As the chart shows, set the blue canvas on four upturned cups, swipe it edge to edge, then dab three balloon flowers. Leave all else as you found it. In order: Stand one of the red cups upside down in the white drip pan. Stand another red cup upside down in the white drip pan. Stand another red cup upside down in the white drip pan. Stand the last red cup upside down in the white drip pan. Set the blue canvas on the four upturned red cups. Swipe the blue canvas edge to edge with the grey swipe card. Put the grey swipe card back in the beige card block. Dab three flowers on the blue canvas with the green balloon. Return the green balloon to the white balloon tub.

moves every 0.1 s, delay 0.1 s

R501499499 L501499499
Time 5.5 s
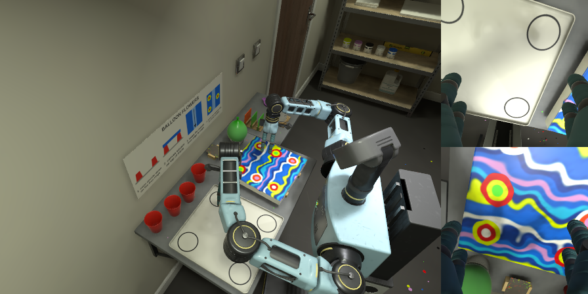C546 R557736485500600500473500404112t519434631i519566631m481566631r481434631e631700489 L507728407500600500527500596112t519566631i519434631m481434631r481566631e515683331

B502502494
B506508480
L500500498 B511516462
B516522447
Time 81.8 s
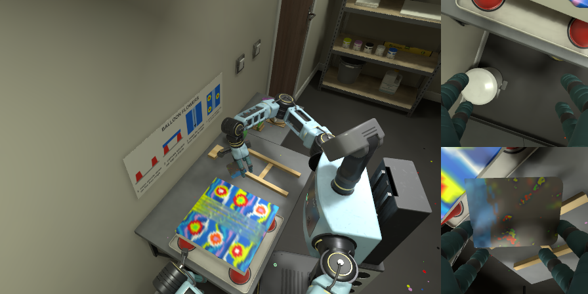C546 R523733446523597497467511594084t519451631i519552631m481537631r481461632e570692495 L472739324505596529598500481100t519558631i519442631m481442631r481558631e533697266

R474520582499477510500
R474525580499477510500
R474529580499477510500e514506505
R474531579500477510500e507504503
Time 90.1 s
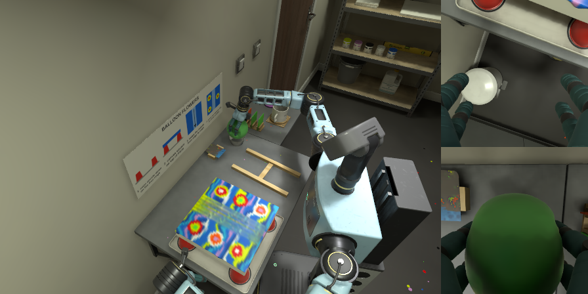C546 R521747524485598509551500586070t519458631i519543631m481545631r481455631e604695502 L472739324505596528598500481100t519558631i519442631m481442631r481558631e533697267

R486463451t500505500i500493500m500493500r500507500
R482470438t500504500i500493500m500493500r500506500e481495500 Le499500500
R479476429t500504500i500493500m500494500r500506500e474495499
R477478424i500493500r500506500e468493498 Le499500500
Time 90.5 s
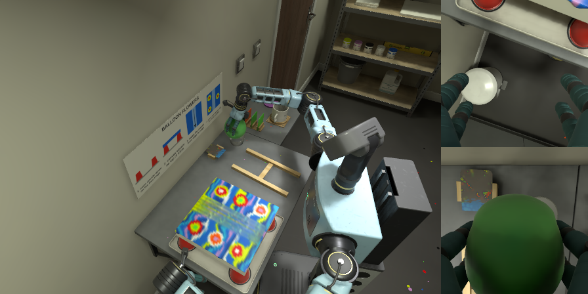C546 R516735509485598509551500586075t519455631i519546631m481548631r481452631e601694502 L472739324505596528598500481100t519558631i519442631m481442631r481558631e533697267

R477480422t500504500i500494500m500494500r500506500
R477480421r500506500
R477481422
R477482421499500500500m500493501r500506501
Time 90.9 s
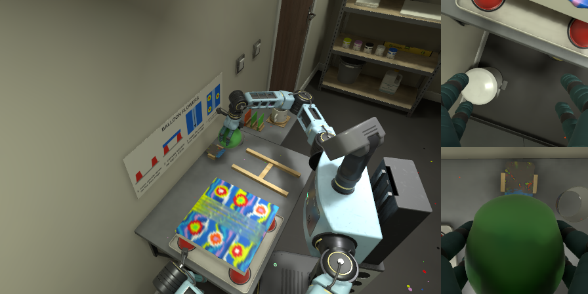C546 R509729484485598510551499586077t519454631i519548631m481550630r481451630e590692501 L472739324505596528598500481100t519558631i519442631m481442631r481558631e533697267

R477485421e445491482
R477489421i500494501e445490478
R477494421m500493501r500506501e445489473
R477497420
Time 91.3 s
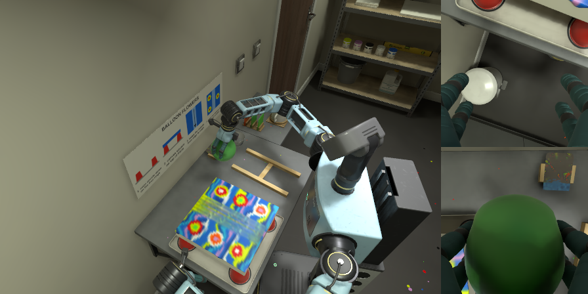C546 R501724460485598509551499586078t519454631i519548631m481550630r481451631e574690496 L472739324505596528598500481100t519558631i519442631m481442631r481558631e533697267

R477499420i500492500r500507500
R477499420t500506500i500490500m500490500r500509500
R477499421i500489500r500510500
R477499421i500491501m500490501r500508501
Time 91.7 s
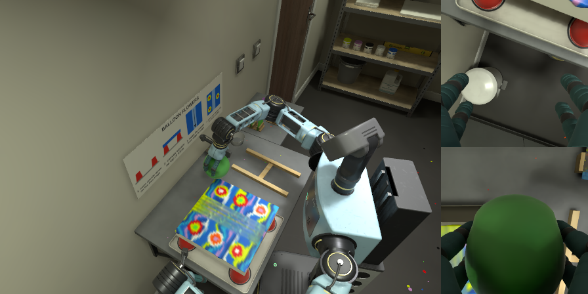C546 R494724434486598510551499586076t519455631i519548631m481550630r481452631e556687485 L472739324505596528598500481100t519558631i519442631m481442631r481558631e533697266

R477499420m500492501r500507501
R477499420t500505501i500493501m500493501r500506501
R476499420t500504500i500493500
R476499421r500506500
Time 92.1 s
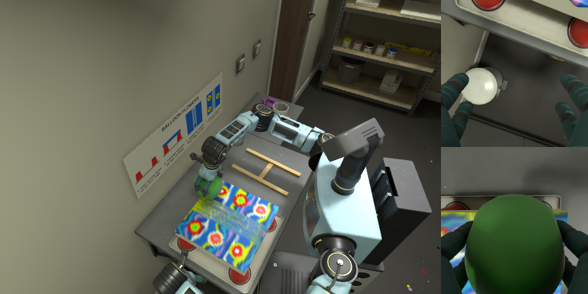C546 R486724409486599510551499586077t519454631i519548631m481550630r481451631e541684466 L472739324505596528598500481100t519558631i519442631m481442631r481558631e533697266

R477499424t500506500i500491500m500491500r500508500
R479499430
R484499444m500491501
R488499459t500505501i500493501m500493501r500507501
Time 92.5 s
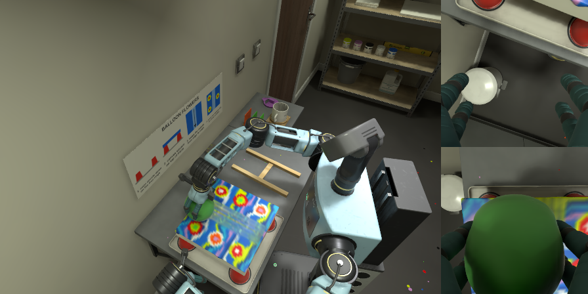C546 R479723385486599510551499586076t519454631i519547631m481549630r481451631e534683442 L472739323505596528598500481100t519558631i519442631m481442631r481558631e533697266

R493499477r500506501
Rm500493501
Rt500506500i500491500m500491501r500508501
R501500500t500509500i500486500m500486501r500514501
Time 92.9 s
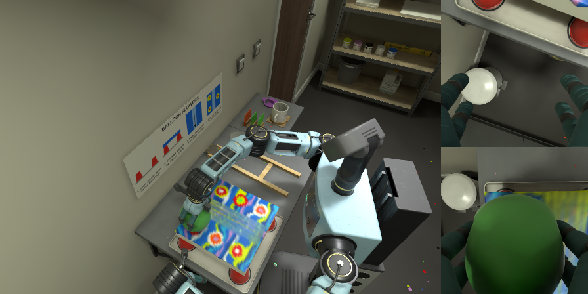C546 R476723377485598509551499586077t519454631i519548631m481550631r481451631e533682430 L472739324505596528598500481100t519558631i519442631m481442631r481558631e533697267

Rt500511499i500483499m500483500r500516500
Rt500509500i500485500m500485500r500514500
Rt500507500i500489500m500489500r500510500
Rt500505500i500491500m500492500r500507500
R501499503t500504500i500493500m500493500r500506500
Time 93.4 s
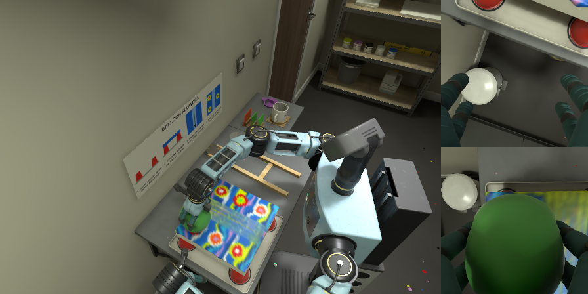C546 R476723376485598509551500586073t519456631i519546631m481547631r481453631e533682430 L472739324505596529598500481100t519558631i519442631m481442631r481558631e533697266

Ri500493500m500493500r500506500
Ri500494501m500494501r500506501
Rt500504501r500506501
R502499501
Rt500504500i500493500r500506500
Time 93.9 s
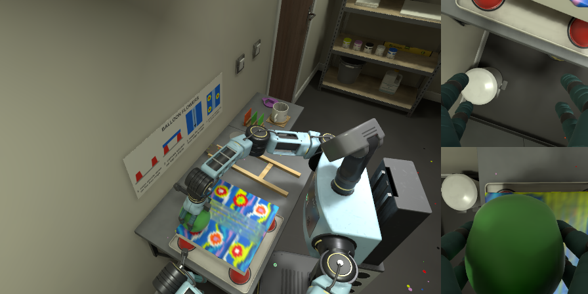C546 R476723377485598509551500586077t519454631i519548631m481550631r481451631e533682430 L472739324505596529598500481100t519558631i519442631m481442631r481558631e533697266

Rt500507500i500489500m500489501r500510500
R502502501t500511500i500484500m500484500r500516500
R502507501t500510500r500515500
R501514501t500508500i500488500m500488500r500511500
R501522501t500505500i500491500m500491500r500508500
R501525501i500492500m500493501r500506501
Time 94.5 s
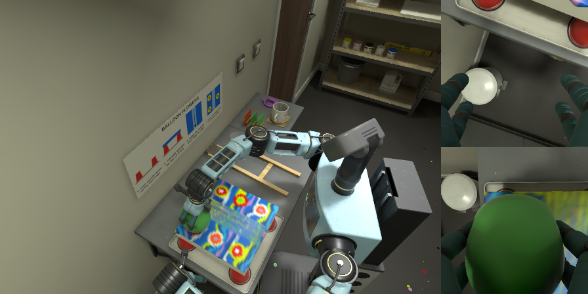C546 R476725377485598509551500586073t518456631i519546631m481547631r481453631e533683431 L472739324505596529598500481100t519558631i519442631m481442631r481558631e533697266

R502526501t500504500i500493500m500493501
R502521501t500504500i500493500m500494500r500506500
R502516501i500494500r500506500
R501512501m500493501
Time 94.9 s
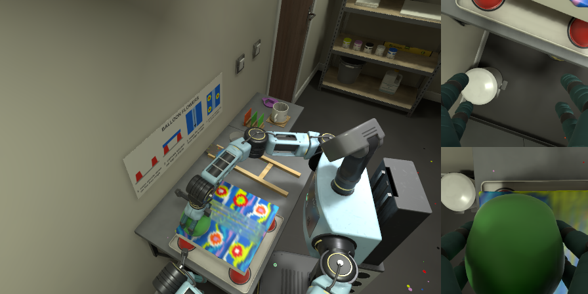C546 R476732377485598509551500586076t519455631i519547631m481550631r481451631e533686432 L472739324505596529598500481100t519558631i519442631m481442631r481558631e533697266

Rt500505501
Ri500493501m500493501r500507501
hold
Rt500507500i500490501m500490501r500509501
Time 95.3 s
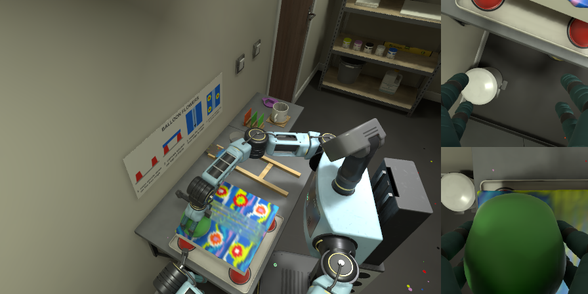C546 R477734377485598509551500586077t519454631i519548630m481551630r481450630e532687432 L472739324505596529598500481100t519558631i519442631m481442631r481558631e533697267

Rt500509500i500487501m500486501r500513501
R501506501t500510500i500486501m500485501r500514501
R501502501t500508500i500488501m500487501r500512501
R501496501t500506501i500490501m500490501r500509501
R502487502t500505501i500491501m500491501r500508501
R505479503i500492501m500492501r500507501
R515476509t500505500i500493500
